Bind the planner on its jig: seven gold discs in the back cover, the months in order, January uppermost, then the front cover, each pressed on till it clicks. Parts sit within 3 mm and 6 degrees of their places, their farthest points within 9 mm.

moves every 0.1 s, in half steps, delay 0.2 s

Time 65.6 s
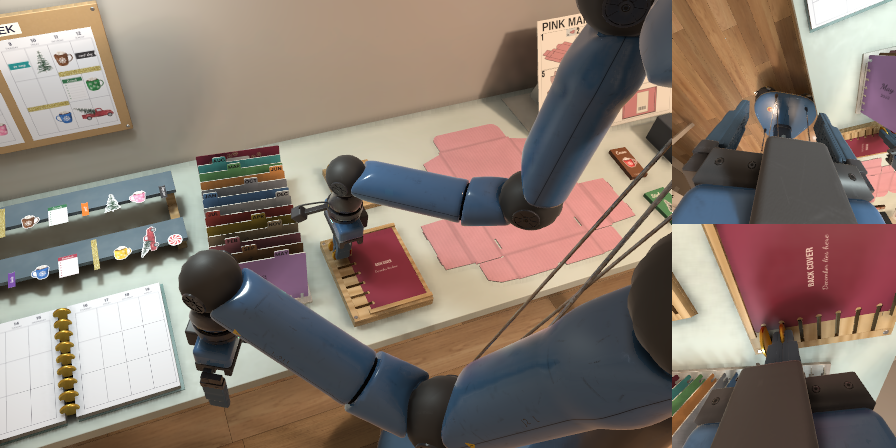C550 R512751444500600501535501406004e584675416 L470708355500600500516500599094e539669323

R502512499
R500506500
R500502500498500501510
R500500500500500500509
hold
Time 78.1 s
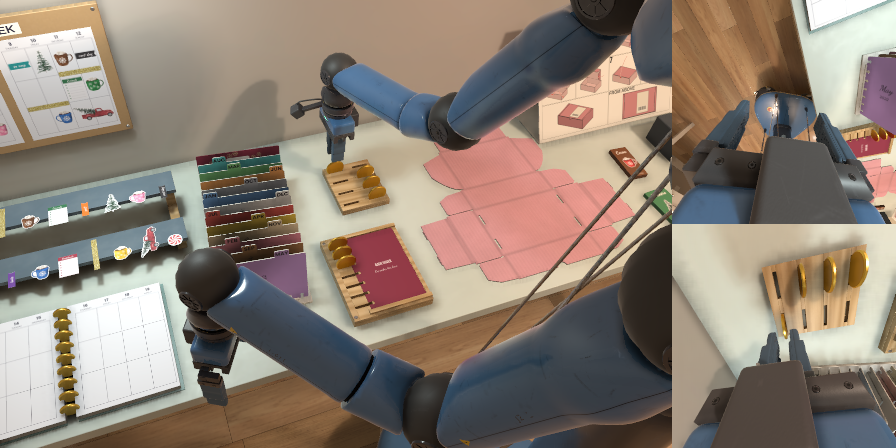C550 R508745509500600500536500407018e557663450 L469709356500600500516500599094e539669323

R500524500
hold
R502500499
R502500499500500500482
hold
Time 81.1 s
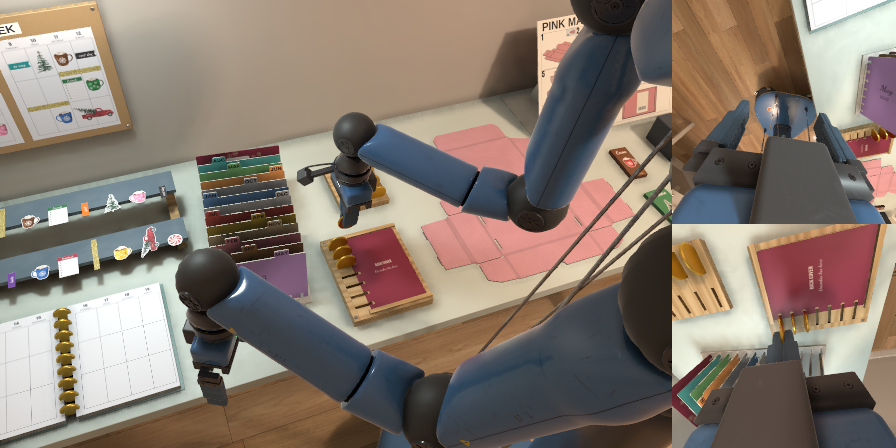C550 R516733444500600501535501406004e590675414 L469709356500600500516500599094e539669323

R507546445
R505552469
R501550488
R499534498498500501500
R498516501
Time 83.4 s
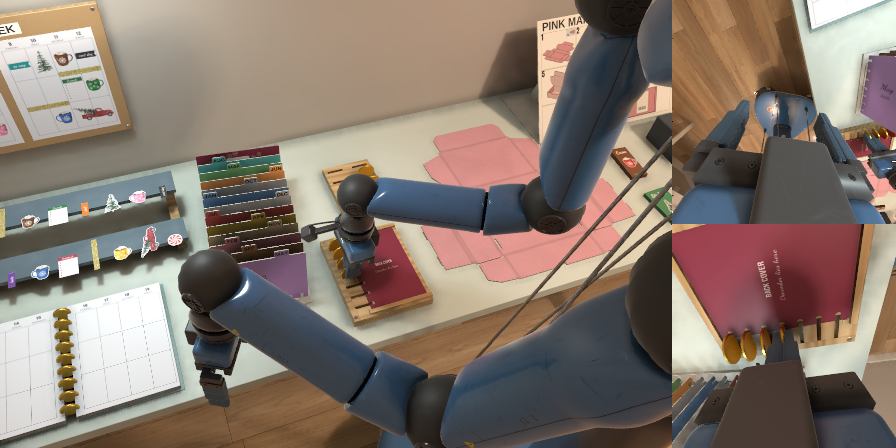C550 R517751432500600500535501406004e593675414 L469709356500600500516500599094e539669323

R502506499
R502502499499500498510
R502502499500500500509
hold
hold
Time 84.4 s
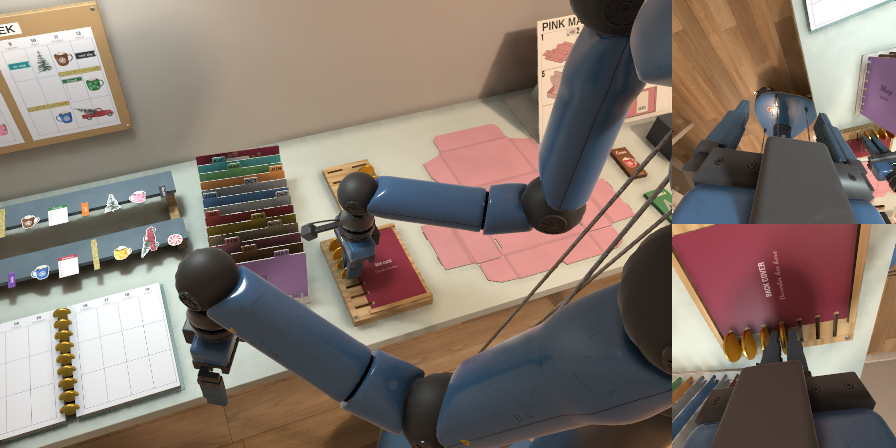C550 R518749432500600500535500406013e594675413 L469709356500600500516500599094e539669323

R508446525
R514456551
R518466573
R522472590
R525478597
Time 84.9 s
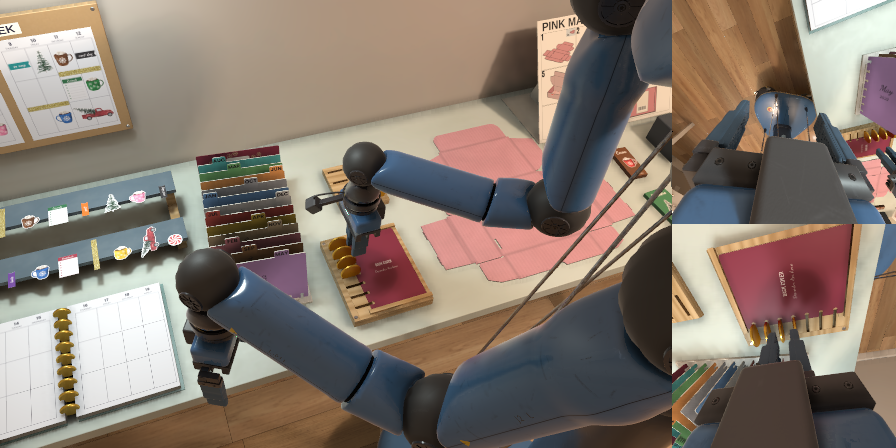C550 R520736442499600500535500406018e595674412 L469709356500600500516500599094e539669323

R528486602
R529494604
R527500605
R525506601501498497500
R525512595
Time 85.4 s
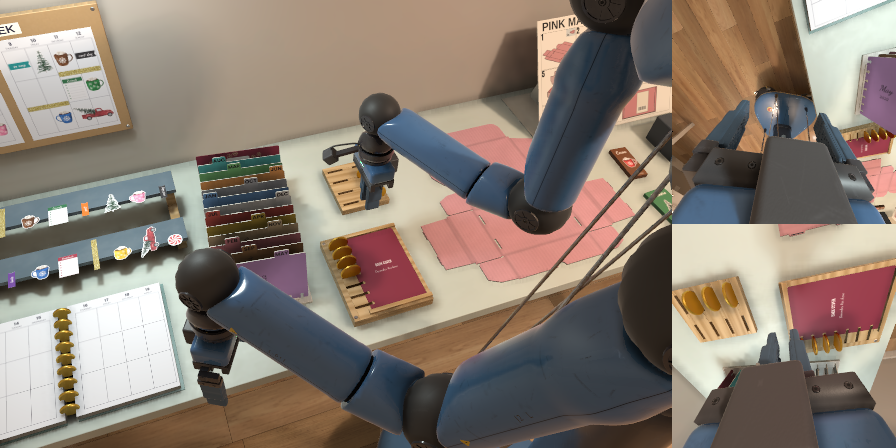C550 R528733469499600499535500406018e586675415 L469709356500600500516500599094e539669323

R520518581
R516524564
R511530535
R505534511
R500526500
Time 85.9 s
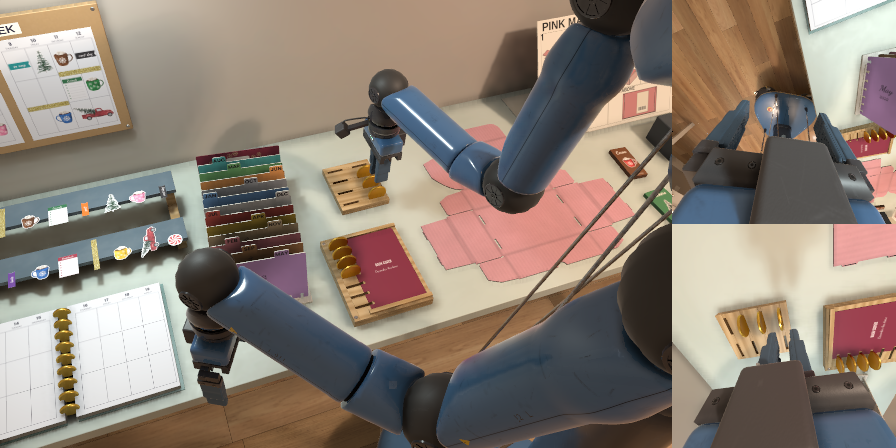C550 R533738489500600499535499406018e580674424 L469709356500600500516500599094e539669323

R497512499
hold
R500502500
hold
hold
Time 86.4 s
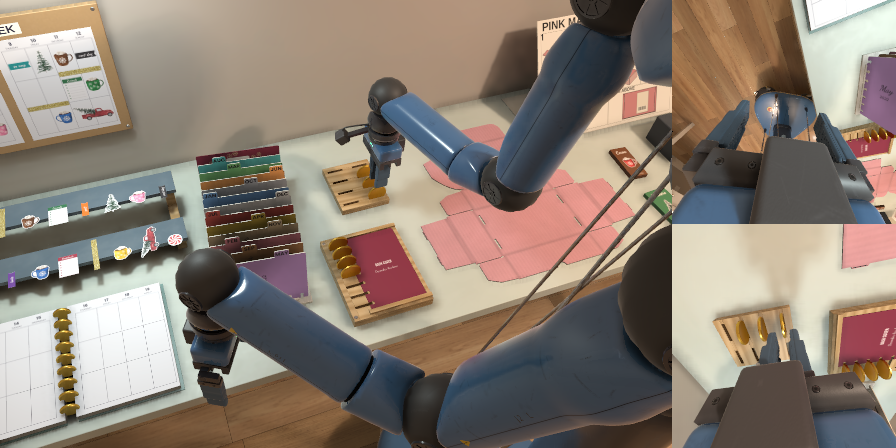C550 R533742489500600500536500407018e579674425 L469709356500600500516500599094e539669323

R500518500
R500538500
R500546500
R500544500
R500526500
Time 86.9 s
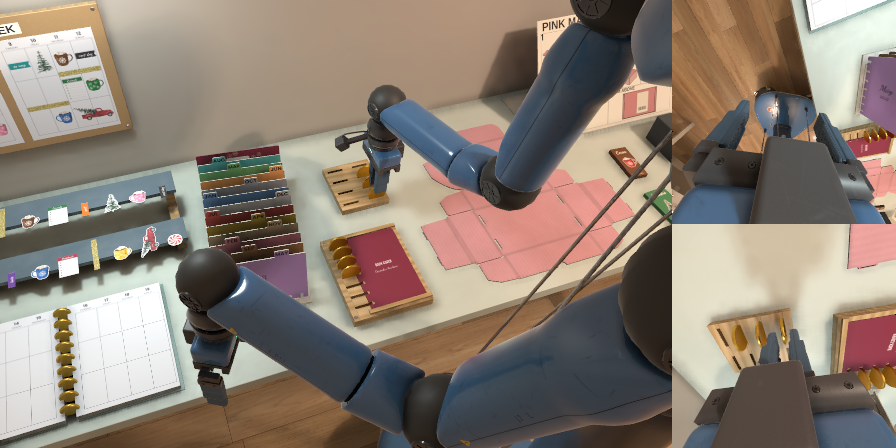C550 R533749489501600500535500407018e579674426 L469709356500600500516500599094e539669323

R500508500501500502500
hold
R502498499500500500482
hold
hold
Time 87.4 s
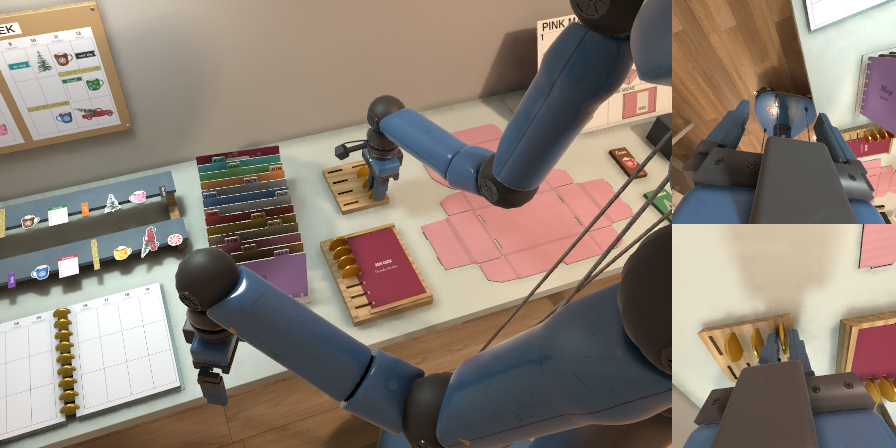C550 R533752489500600500535500406018e578674426 L469709356500600500516500599094e539669323

hold
hold
R500500500
hold
hold
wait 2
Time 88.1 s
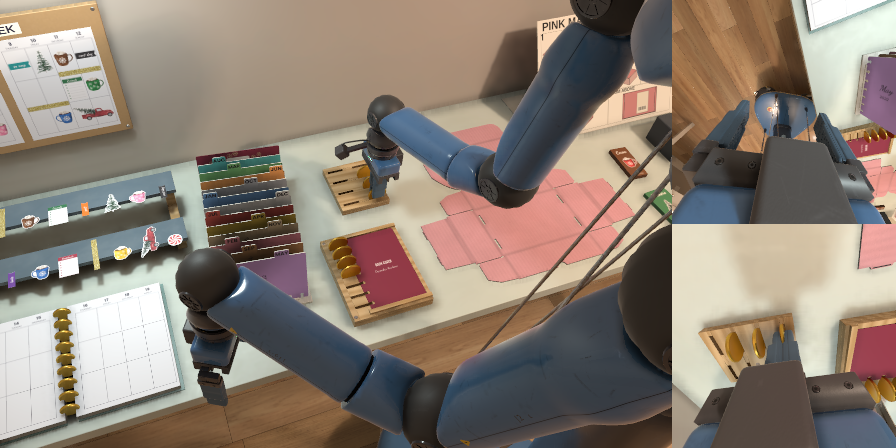C550 R533752489500600500535500406004e578674426 L469709356500600500516500599094e539669323

R498500501
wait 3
R498488501
R498472501
R500452500
R501438497
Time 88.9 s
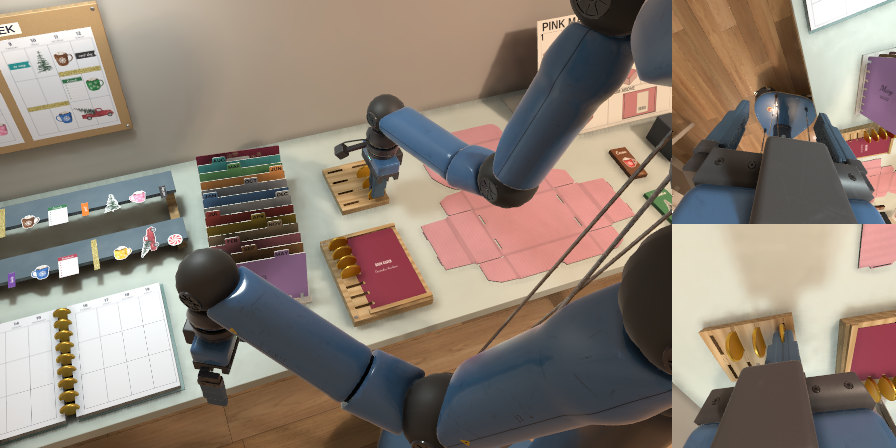C550 R532751489500600500535500406004e578674426 L469709356500600500516500599094e539669323

R498440479
R494448456
R488458435
R483466421
R482476409
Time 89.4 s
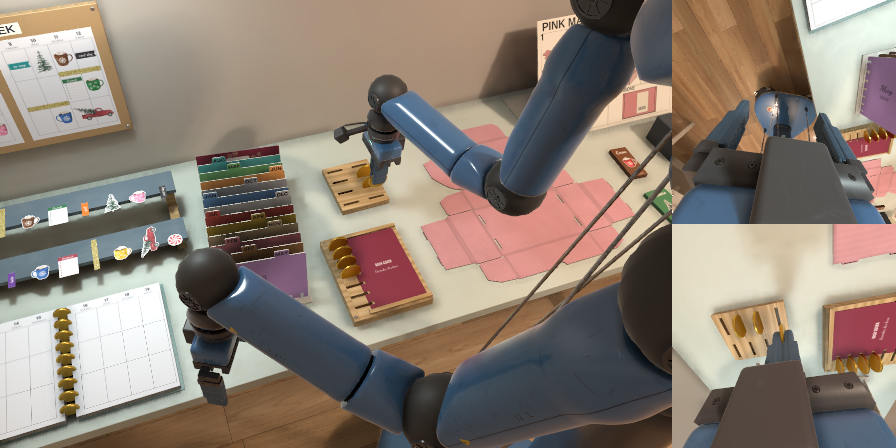C550 R531736483500600500535500406004e583675419 L469709356500600500516500599094e539669323

R480484401
R478490397498502501500
R480498396
R480506396
R479512399
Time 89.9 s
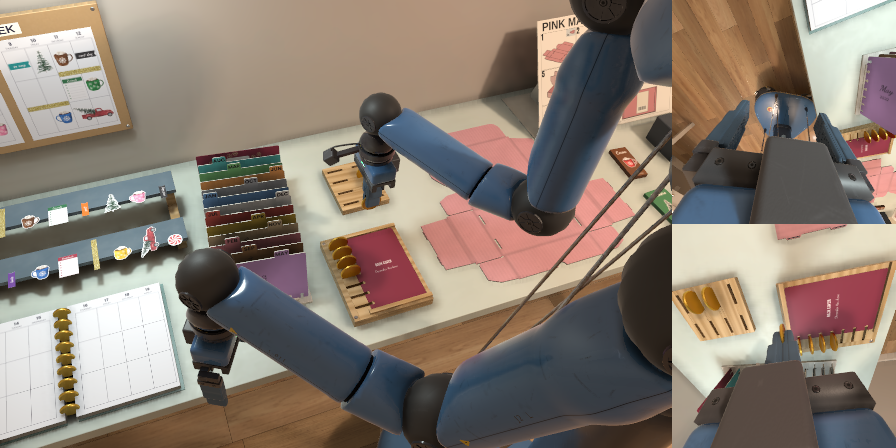C550 R526730457500600500535500406004e593675411 L469709356500600500516500599094e539669323

R480520405
R483528415
R484536432
R488544448
R492552470
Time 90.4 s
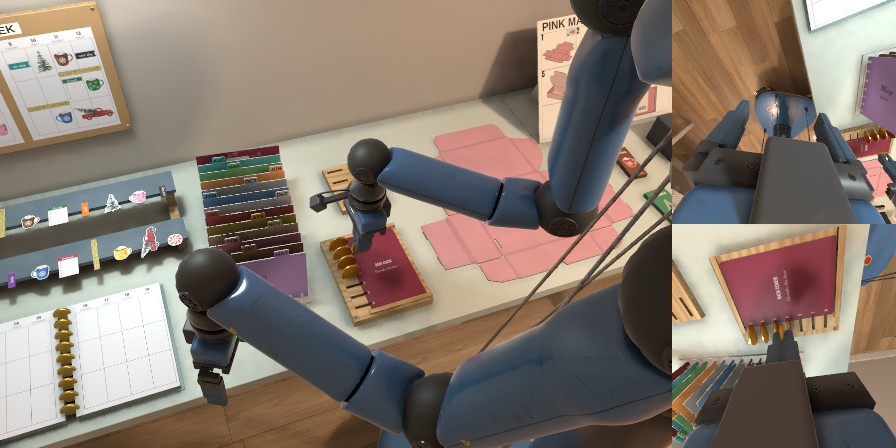C550 R521735431500600500535500406004e598674413 L469709356500600500516500599094e539669323

R497552490
R500534500
R500516500
hold
hold
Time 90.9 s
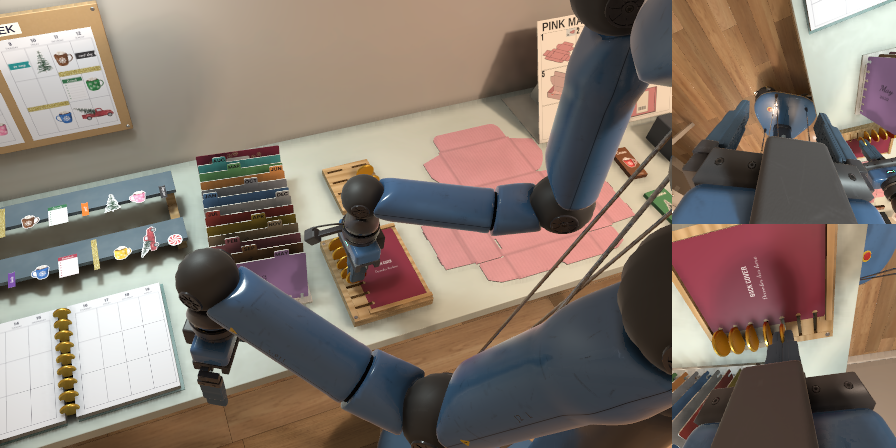C550 R519747426500600500535500406004e597674414 L469709356500600500516500599094e539669323

hold
hold
R500510500
R500520500
R500526500
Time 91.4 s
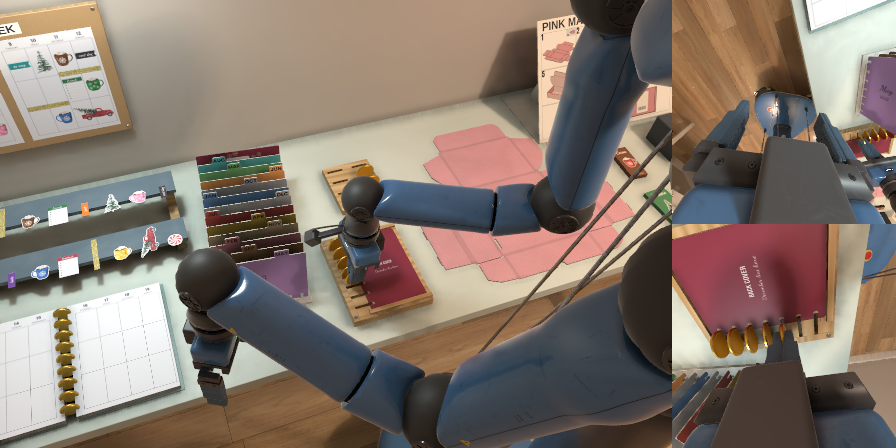C550 R519748426500600500535500406004e597674414 L469709356500600500516500599094e539669323

R500526500
R502524499
R502532499
R503534501
hold
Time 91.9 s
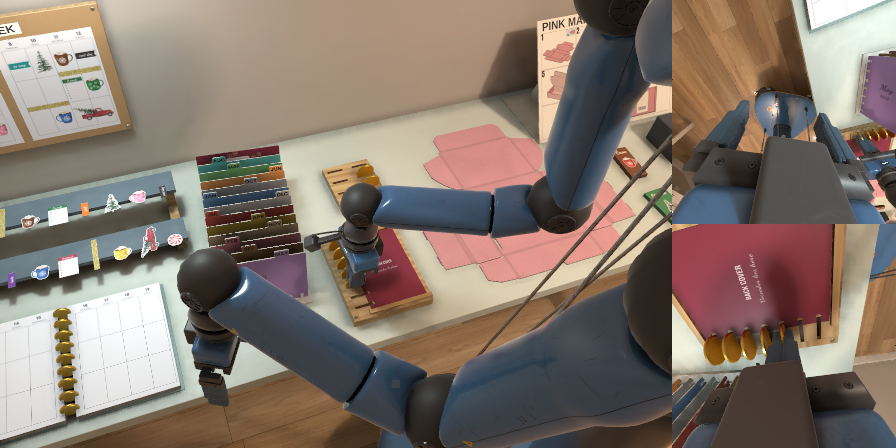C550 R519751426500600500535500406004e595674414 L470708356500600500516500599094e539669323

hold
hold
R503522501
R503512501
R500506500
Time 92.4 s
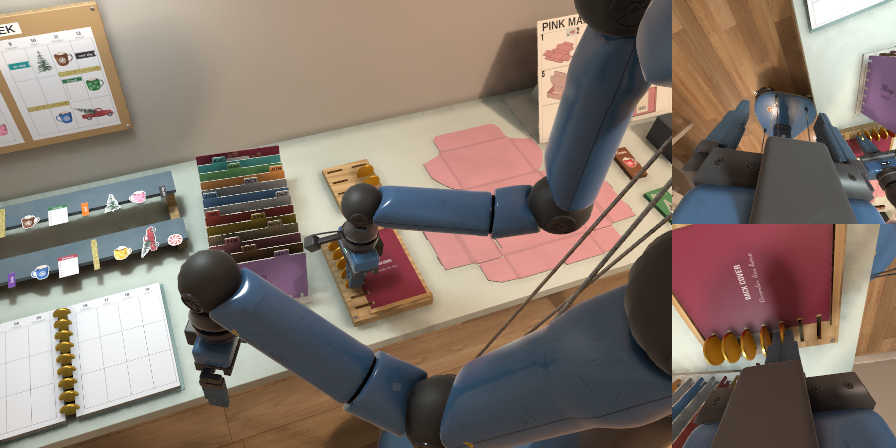C550 R519751426499600500535500406004e596674414 L469709356500600500516500599094e539669323

R500502500502500499510
R500500500500500500509
hold
hold
hold
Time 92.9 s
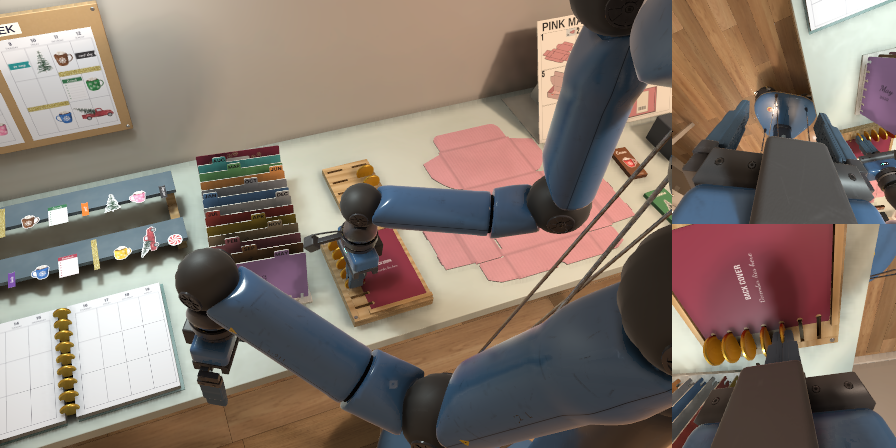C550 R519751426500600500535500406004e596674414 L469709356500600500516500599094e539669323

hold
R500498500
R500488500
R502476499
R502460499
R502446504500500500505
